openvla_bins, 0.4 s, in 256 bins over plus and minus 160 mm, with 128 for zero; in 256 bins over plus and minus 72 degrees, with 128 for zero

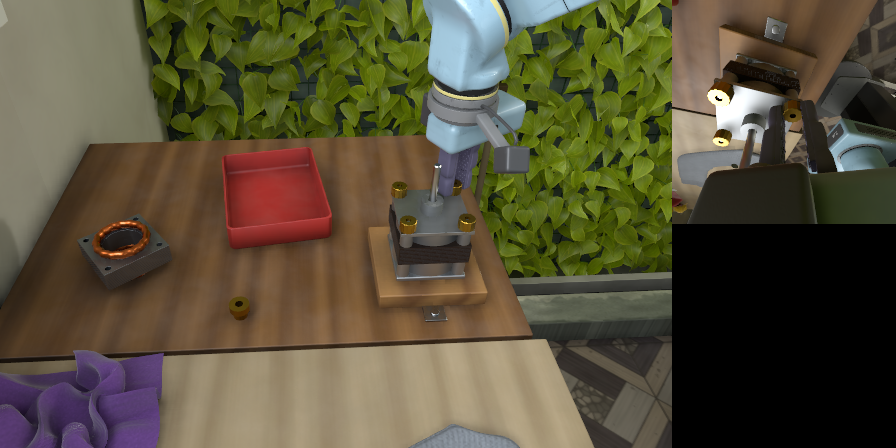R 126 -47 622, -1 77 64, 84 -34 42, 16. Camera 463, 1 -77 -63

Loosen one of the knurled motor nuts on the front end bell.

132 130 126 128 62 74 0
